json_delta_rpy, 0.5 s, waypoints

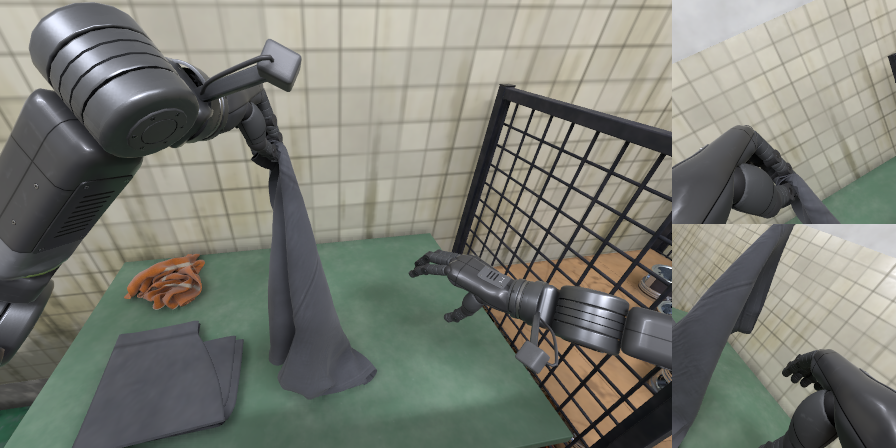R 425 -250 1088, 47 32 -82, 67 47 57, 85, tips 15 -3 124, 21 97 125, 3 96 125, -12 97 121, -27 95 107. L 487 12 1361, 45 -30 -84, -86 8 -50, 0, tips 14 -37 124, 22 -49 125, 4 -48 126, -12 -47 122, -28 -88 110. Base. Head -9 34. Camera 79 -15 1504, 82 -12 -57, -15 -99 0

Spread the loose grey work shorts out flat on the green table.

{"right": {"position": {"x": -0.8, "y": 0.3, "z": 0.2}, "grip": 0.88, "thumb": {"thumb_x": 0.1, "thumb_y": 0.1, "thumb_z": 0.0}, "index": {"index_x": -0.1, "index_y": -0.5, "index_z": -0.1}, "middle": {"middle_x": 0.1, "middle_y": 0.2, "middle_z": 0.0}, "ring": {"ring_x": 0.1, "ring_y": 0.2, "ring_z": 0.0}, "little": {"little_x": -0.7, "little_y": 1.8, "little_z": -0.8}}, "left": {"position": {"x": -0.1, "y": 0.6, "z": 0.9}, "rotation": {"roll": -0.6, "pitch": 0.2, "yaw": 0.1}, "thumb": {"thumb_x": 6.0, "thumb_y": -38.7, "thumb_z": -21.0}, "index": {"index_x": -3.9, "index_y": 23.0, "index_z": -12.5}, "middle": {"middle_x": 1.1, "middle_y": 11.1, "middle_z": -7.0}, "ring": {"ring_x": -0.1, "ring_y": -0.5, "ring_z": 0.1}, "little": {"little_x": 0.7, "little_y": -1.6, "little_z": -0.8}}, "base": {"forward": 0.2, "left": -0.2, "turn_left": 0.0}}
